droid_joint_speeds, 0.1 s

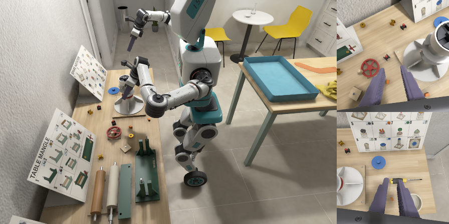R joints 117 63 -88 115 -91 95 59, 479 -301 1110, 43 -6 -90, -14 -99 0, 21. L joints 100 42 -86 121 -102 84 63, 475 118 1021, 44 -11 -89, -27 -96 -2, 38. Torso joints 349. Base. Camera 269 1071 1791, -4 -72 -69, -100 5 1

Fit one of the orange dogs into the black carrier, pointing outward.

[0.00, 0.00, 0.00, 0.00, 0.00, 0.00, 0.00, 0.83, -0.58, 0.49, -0.25, 0.15, -0.47, -0.60, -0.70, 0.71, 0.000, 0.000, 0.000, 0.00]
